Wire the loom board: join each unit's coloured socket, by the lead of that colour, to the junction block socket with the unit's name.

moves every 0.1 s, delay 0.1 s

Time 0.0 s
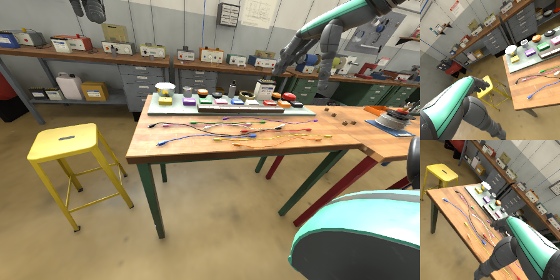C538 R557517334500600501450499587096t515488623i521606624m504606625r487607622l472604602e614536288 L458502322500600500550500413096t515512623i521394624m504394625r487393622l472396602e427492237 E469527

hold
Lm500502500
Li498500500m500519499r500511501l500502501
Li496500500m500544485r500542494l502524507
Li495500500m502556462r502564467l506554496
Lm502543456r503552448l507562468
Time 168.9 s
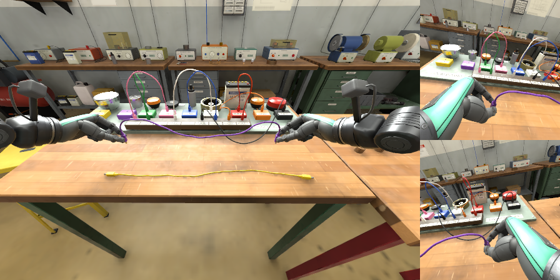C540 R557569331433571523532500595000t513536625i516559625m507544568r490542560l479541554e633538227 L435569331567571521530501405001t513466625i516443626m506456568r490458560l479460555e377541220 E500527

B494561500
B494561500
B495561500
R500500500 B495559500
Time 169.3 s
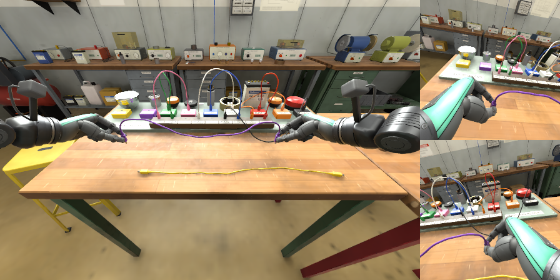C540 R557568331433571523532500595000t513536625i516559625m507544568r490542560l479541554e634538227 L435569331567571522530501405001t513466625i516443626m506456568r490458560l479460555e378541220 E500527

B495556499
B495552499
B495547500
B496541500
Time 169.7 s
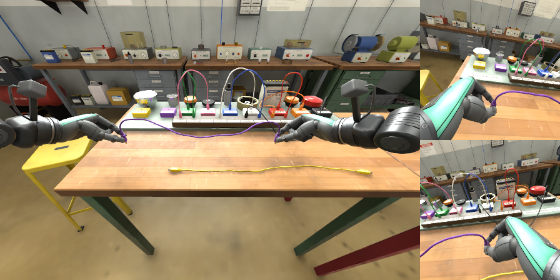C540 R557568331433571523532500595000t513536625i516559625m507544568r490542560l479541554e634538227 L435569331567571521530501405001t513466625i516443626m506456568r490458560l479460555e377541220 E500527

B497533500
B498526500
B498517500
B499509500
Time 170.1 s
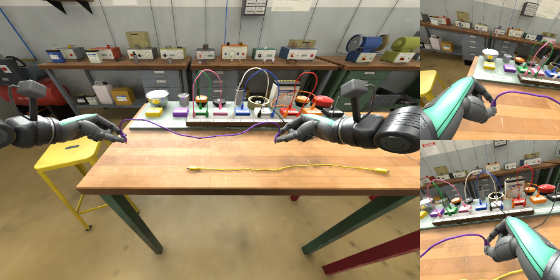C540 R557568331433571523532500595000t513536625i516559625m507544568r490542560l479541554e632538227 L435569331567571521530501405001t513466625i516443626m506456568r490458560l479460555e376541220 E500527

hold
hold
hold
hold
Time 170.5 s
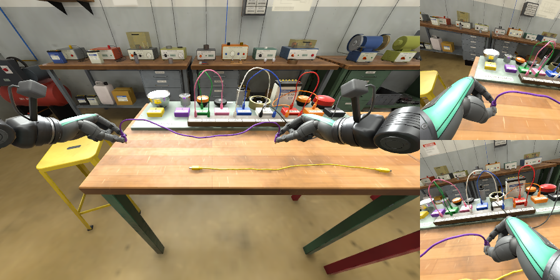C540 R557569331433571523532500595000t513536625i516559625m507544568r490542560l479541554e631538227 L435569331567571521530501405001t513466625i516443626m506456568r490458560l479460555e374541220 E500527

hold
hold
hold
R499496502500502500500 L503495504500498500500
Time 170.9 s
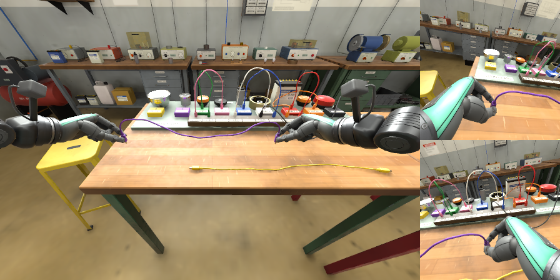C540 R557569331433571523532500595000t513536625i516559625m507544568r490542560l479541554e631538227 L435569331567571521530501405001t513466625i516443626m506456568r490458560l479460555e374541220 E500527

R497492506500504501500 L506490510500496500500
R494488514501507501500 L512486522501495500500
R492487522501510501500 L517485533501493500500
R490489529500511501500 L520487542501492500500t501492498
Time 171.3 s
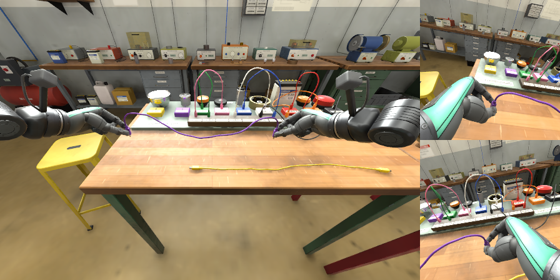C540 R556565335434570528539499592000t513536625i516559625m507544568r490542560l479541554e630537230 L438565338566571526535501406001t513466625i516443626m506456568r490458560l479460555e375539225 E500527

R489492533500511501500 L521490547501491499500
R489495534501510501500 L522494549501491499500t501491498i501507498r500500499l500500499
R490497534501510501500t501506498i501495499 L522496549501491500500t502491497i502508497m500500499e523484551
R492500534501511501500t501507497i501494498m500500499r500500499 L522499549501491500500t502490497i502510497m500499498r500499498l500499498e526487548
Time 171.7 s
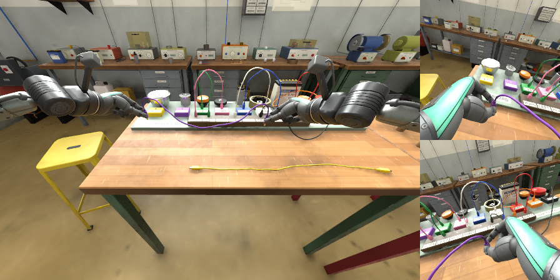C540 R552562349438569538552500585000t513536625i516559625m507544568r490542560l479541554e626533244 L447561357563570534546501411000t513465625i516443626m506456568r490458560l478460554e380532244 E500527

R492501535501511501500t501508497i501493498m500500498r500500498l500500499e481492533 L522500549502491500500t502489496i501511496m500500497r500499498e530488547
R492504535501511501500t501508497i501492497m500500497r500501497l500500498e480494532 L522505549501491500500t502488496i501511496m500500497r500499497l500499498
R493504535501511501500t501509497i501491497e478495531 L522505549501491500500m500499497
R494508534501511501500t502510497m500501498r500501498l500501498 L523509548501491499500l500500498
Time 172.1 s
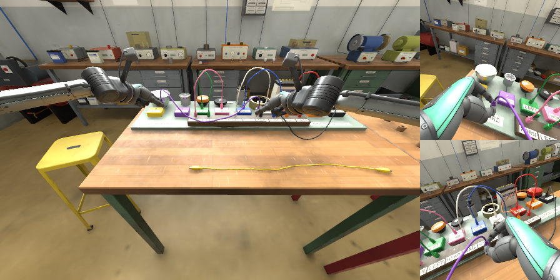C540 R548563364444567548565500576000t513537624i516559625m507544565r490542558l478541553e619530258 L457562377559569541556502417000t513465624i516444626m507456564r490457557l478458552e392527264 E500527

R495508534501511501500m500501498r500501498 L523510546502491500500t503489497
R496510531501511501500 L521513542502491500500
R497510526501510501500 L519513536501491500500
R498512518501508501500 L513515526501493500500
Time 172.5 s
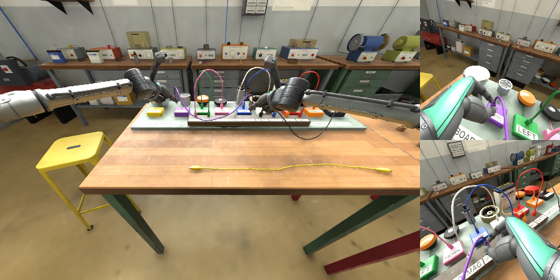C540 R547566376450566555574501567000t513537624i516558625m507545563r490543556l478542551e609531269 L465566394555568548564502423001t513465624i516444626m506455563r490457556l478459551e409529279 E500527

R500513511501506500500t502508498i501493498 L508515515501495500500e523506512
R500512505500504500500t502505499i501496499 L503514507501497500500
R500510501t502504499i501497499m500500502r500499502l501499501 L500511502t503491498i501507498
R500506499m499499503r500499503l501499502 Lt503494499i501505499m500501501r500500501l501500501
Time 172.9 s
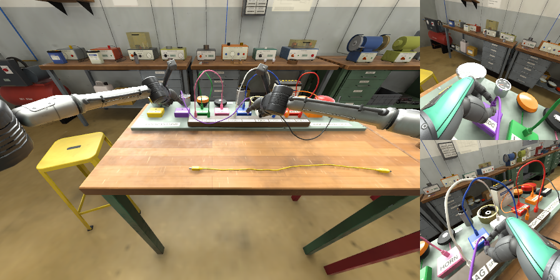C540 R547572382454566560580501560000t513536624i516559625m507545563r490543556l478542551e604534274 L469573402552567552569502428001t513465624i516444626m506455563r490457556l478459551e419533285 E500527

R500502499i500496499m499499503r500499503l501499503 Lm500501503r500501502l501501502
Rm500499503 L500499499r500501503l501501503
Lm500501503
hold
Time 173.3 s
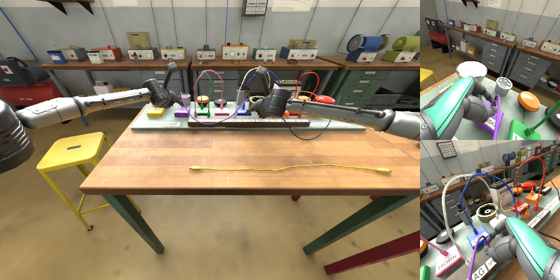C540 R547573382454566560580501560000t514537624i516559625m506544567r490542559l479541554e604534275 L469574402552567553570503428001t514465625i516443626m506456566r490458559l478460553e419534285 E500527

hold
L500500500
hold
hold
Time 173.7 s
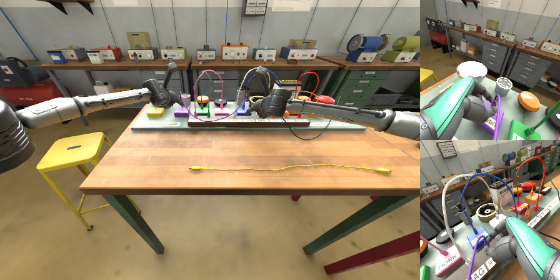C540 R547573382454566560580501560000t514536624i516559625m507544567r490542559l479541554e604534275 L469574402552567553570503428001t514465625i516443626m506456567r490458559l478460554e419534285 E500527

hold
hold
hold
R500500500500500499500 L500500500499500500500
R500500500499500498500 L500500499498499501500
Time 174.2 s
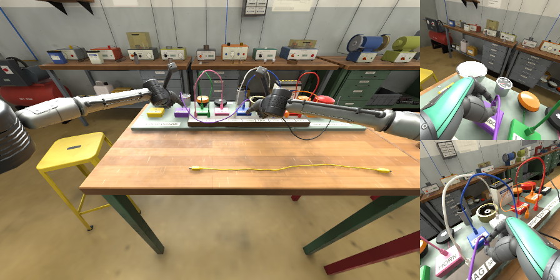C540 R547573382454566560580501560000t514536624i516559625m507544567r490542559l479541554e604534275 L469574402552567553570503428001t514465625i516443626m506456567r490458559l478460554e419534285 E500527

R499501500497500497500 L500501499497499502500
R499501500496500497500 L500502499497500503500
R499502500497499498500e496495503 L500503500
R499503500 L500504500499500501500
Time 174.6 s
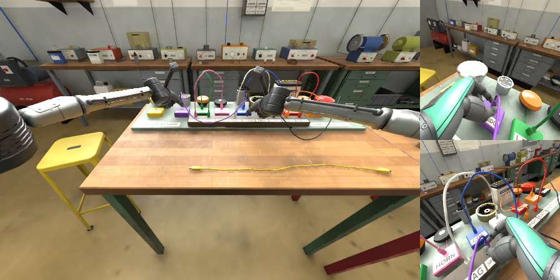C540 R547574382457569558580500560000t514536624i516559625m507544567r490542559l479541554e603534276 L469575402550571551570502429001t514465625i516443626m506456567r490458559l478460554e420533286 E500527

R500503500499500499500 L500504500
R500503500 L500503499
hold
Lt501493498i501507498m500500501r500500501l500500501
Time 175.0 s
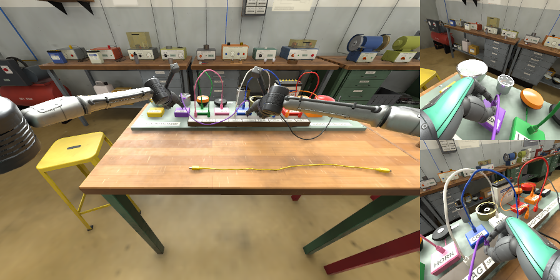C540 R547575382458571557580500560000t514536624i516559625m507544567r490542559l479541554e602533276 L469576402549571550570502429001t514465625i516443626m506456567r490458559l478460554e421534286 E500527

Rt500505499i501494498 Lt501492497i501508497
Rt500506499i501493498m500501499 Lt501491497i501509497m500499499r500500499l500500499
Rt500507498i501492498m500501498r500500499l500500499 Lt501490497i501509497m500499498r500499498l501499498
Rt500509497r500501498l500501498 Lt501489497i501510497m500500497r500499497
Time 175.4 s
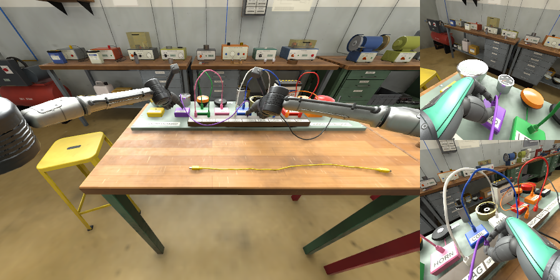C540 R547575382458571557580500560000t514536624i516559625m507544567r490542559l479541554e602533276 L469576402549571550570502429000t514465625i517443626m506456568r490458560l478460554e421534286 E500527

Rt501512496i502489496m500500498 Lt502485495i502514495m500500498
R500504501t502520492i504481492 L501504501t502478492i503522491l500500499
R500507501t503524490i505476489m500500498r500500499 L501507502t503474489i504526488m500499499
R500510502l500500499 L501509502t503473489m500499499r500500499
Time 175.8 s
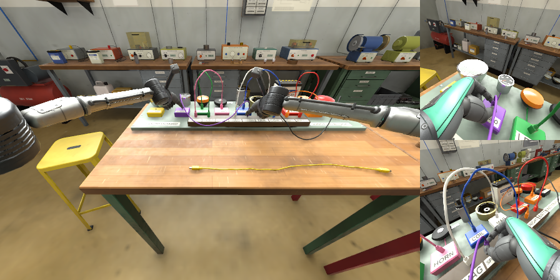C540 R547575382458571557580500560000t514537624i517558625m507544565r490543558l478542552e602533276 L469577402549571550570502429000t514465624i517444626m507456565r490457557l479459552e421534286 E500527

R500511503500500500500t503524490r499500499 L500511503t504473489m500500498l500499499
R500513503 L500513504r500499499
R500514503m500501499r500501499 L500514504
hold
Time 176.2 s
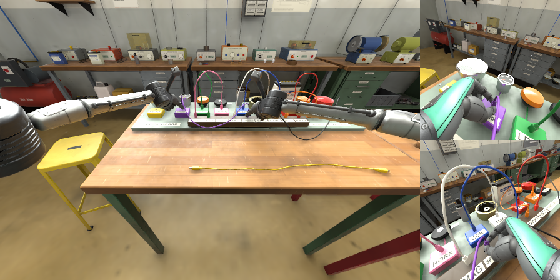C539 R547577383457570557580499560000t513538624i516558625m507544564r490543557l478542551e602534277 L469578403549571550570502429000t514464624i518444626m507455563r490457557l478458551e422536287 E500527

hold
hold
R500510504
hold
R500510504
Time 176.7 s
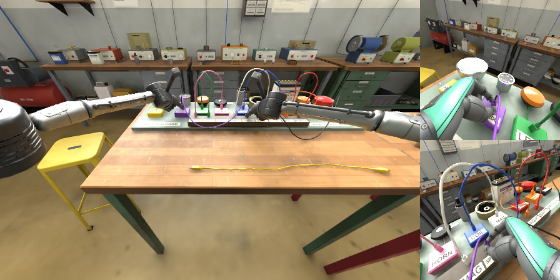C539 R547577384457570558580499560000t514538624i516558625m507545563r490543556l478542551e602535278 L469579403550571551570502429000t514464624i518444626m507455563r490457556l478458551e422536288 E500527

R500509503
R499504502 L500505502
R499499500t502519493i504482493 L499500500t503480492i502520491
R499499500t500506498i501494498 L499499500t501493498i500507498
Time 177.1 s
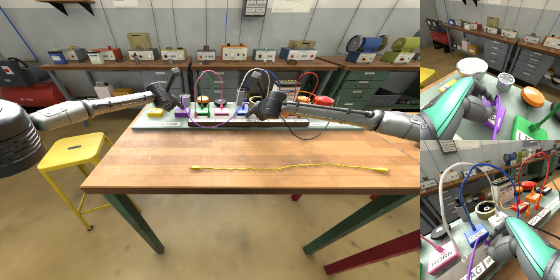C539 R547577384457570557580499560000t514538624i516558625m507545563r490543556l478542551e601535277 L469579403549571550570502429000t514464624i518444626m507455563r490457556l478458551e422536287 E500527

R499499500t500499500i499500500 Lt500501500i501500500
Rt500499500i498501500 Lt501501500i501499500
R499499500t500498500i499501500 Lt501502500i501499500
Rt501498500i500501500 Lt500502500i500498500
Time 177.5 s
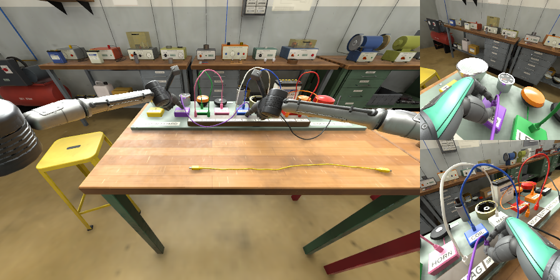C540 R547576382458571557580500560002t514536624i516560625m507545563r490543556l478542551e602534276 L469578402549571550570502429002t514466624i518442627m507455563r490457556l478458551e421535286 E500527

Rt500493500i499505499m500500502r500499501l500499501 Lt500505500i499493499m500500502r500501501l500501501
Rt500493500i499507499m500501504r500500503l500499504 Lt501509500i499491499m500501506r500500503l500500503
Rt500494500i499507500m499499505r500499504l500499503 Lt501506500i498493499m500500507r500501504l500501504
Rt501497500i500502500m499498507r500497505l501498504 Lt501502500m500500506r500501503l501503504
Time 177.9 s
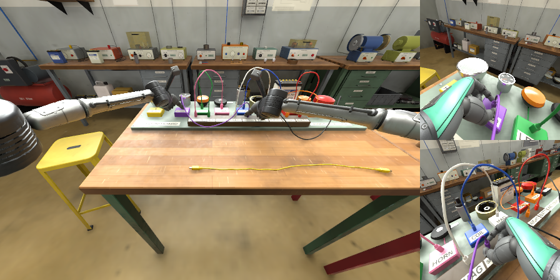C540 R546576382458571557580500560009t514531624i515564625m507546564r490543557l478541552e602534276 L469578402549571550570502429009t514471624i517437626m507456565r490457557l478459552e421535286 E500527

Rm499499504r500498505l501499504 Lm500500506r500502506l501502505
Ri500498500m500501503r500499504l501499504 Lm500501504l500500503
Rm500500502r500500504 Li499501500m500500503r500501504l500500503
Rm500500502r500500502l500500502
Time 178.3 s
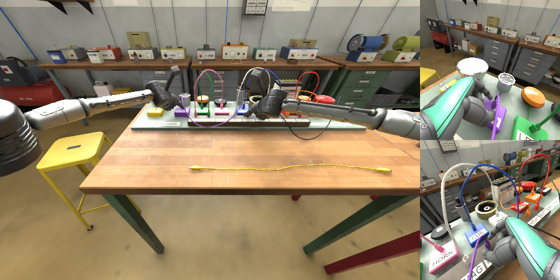C540 R546576382458571557580500560013t515528624i515567625m506544570r490541563l479539558e602534276 L469578402549571550570502429013t515473624i516433625m507457573r490459564l479461558e421535286 E500527

R501499499m500500502r500500502 L500499499r500501501
R502495497m500500502 L498495497r500500501e497495499
R504490494 L495490495e493491496
R507484490500500499500 L492484491500500501500
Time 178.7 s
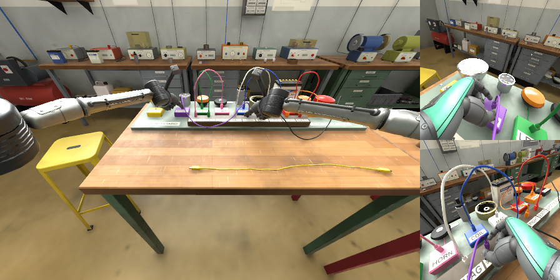C540 R547575382458571557580500560012t515528624i515566625m506544573r490541566l478539560e602534276 L468577401549571550570502429013t515473624i515434625m507456574r490460566l478461559e420534285 E500527

R510480486499499497500t500501500i500498500m500500501 L491481487499501503500i500501500
R513481482496497493500t501504499i501496499r500500499e512486488 L495482483497504508500t501495499i501505499r500500499
R515483480494495488500t500501500i500499500r500499500 L499485480496506512500t500498500i500501500r499500500
R520487476492494485500t500505499i500496499r500500499 L503487475495507516500t500496499i500504499
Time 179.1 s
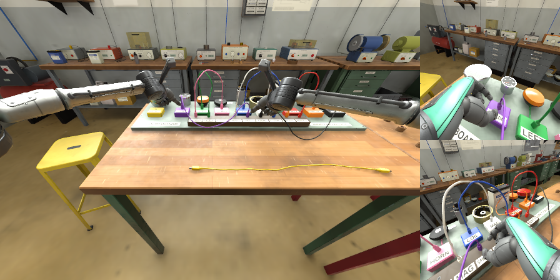C540 R551569377460574555579497561011t515529624i515565625m506544574r490541566l478539560e607530272 L466571397546574548568504427011t515472624i515435625m507456574r490460566l478461559e415529283 E500527

R526488472491494484500t501509498i501491498m500500497r500500497l501500497 L506487470494507517500t500501500i500499500r500500501e494478492
R532489469490494484500t500499501i500501501m500500501r499500500l501500500 L509488464493507518500i500499500
R536490467490494483500t500496501m500500501r500500501 L511489461493507518500t500502501
R539493467489494483500 L513492460493507519500
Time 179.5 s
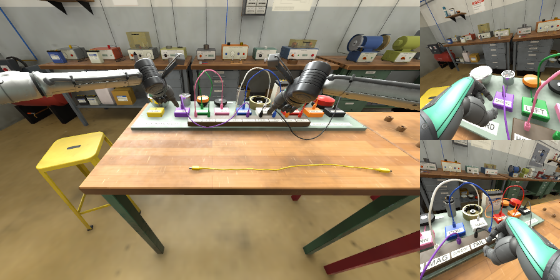C540 R561564365474587542572489568001t516535623i516559624m506544572r490540564l479539558e613525264 L467566384531587538559514420009t515470624i515436625m507456574r490460566l478461559e412521279 E500527

R540494469489494483500e517497473 L514494460493508519500e501491498
R541496470490494483500e516499473 L515496459493508519500e505480495
R541498470490494483500e516502472 L516497459493507518500
R542501470490494483500 L517498459493507518500
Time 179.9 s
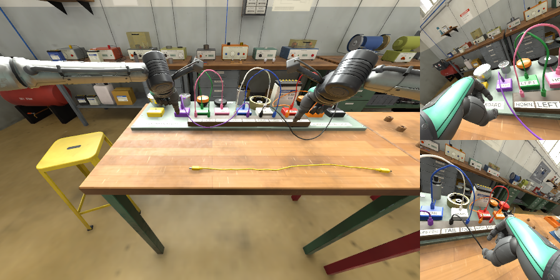C540 R580562350496597526561482577010t515529624i516565626m506544574r490540566l479539560e621524253 L472563365507596527544521413010t515471625i515436625m507456574r490460566l478461559e412515277 E500527

R543502472490494483500 L519500460492507518500
R543505473489494483500 L519504460492507519500
R543505473489494483500 L519505461493507519500
R543507474490494483500 L520507461493508518500e523488504
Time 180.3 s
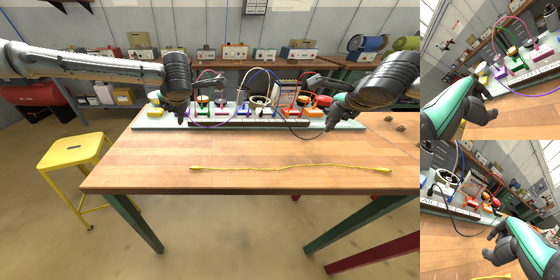C540 R599564337517598512550481585010t515529624i516565626m506544574r490540566l479539560e627528242 L478564348484597518529522407010t515471625i515436625m507456574r490460566l478461559e417508277 E500527

R543510474490494483500 L520509462493508518500e525488504
R543513475490494483500 L520513462493507518500e530489505
R543515476490494483500 L520516464493507518500e533494507
R542519478490494483500 L520520466493507518500
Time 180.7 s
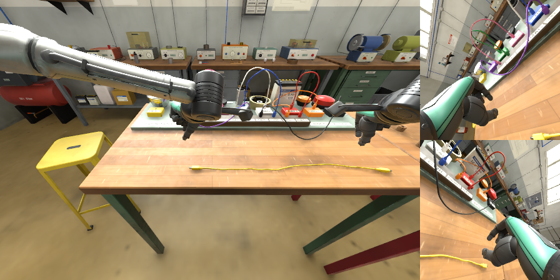C540 R617568326540592501538483591010t515529624i516565626m506544574r490540566l479539560e630535230 L485568332461591513514519403010t515471625i515436625m507456574r490460566l478461559e427503278 E500527

R539523480490494483500 L519524470493507519500
R534526484490494483500 L516527476493507519500
R528528488490494484500 L513528482493507517500
R519524492492495487500 L509523489494506514500
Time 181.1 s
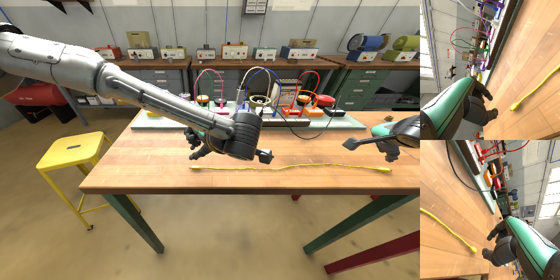C540 R632576319558581493528488595010t515529624i516565626m506544574r490540566l479539560e631541220 L491576321442581510501513401010t515471625i515436625m507456574r490460566l478461559e442504282 E500527

R511518496495496490500 L506517495496504511500
R504509498497498494500 L502509498
L501503499
hold
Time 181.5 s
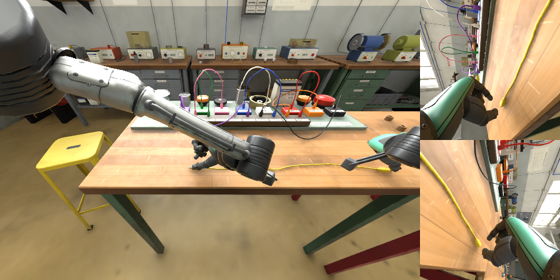C540 R638583316570570490521493598010t515529624i516565626m506544574r490540566l479539560e631542219 L493584318430571509493506400010t515471625i515436625m507456574r490460566l478461559e451508284 E500527

hold
R501505500500499500500 L501505500500499500500e504500500
R501510500500497500500 L501510500500497500500
R501514499 L502514501500497500500
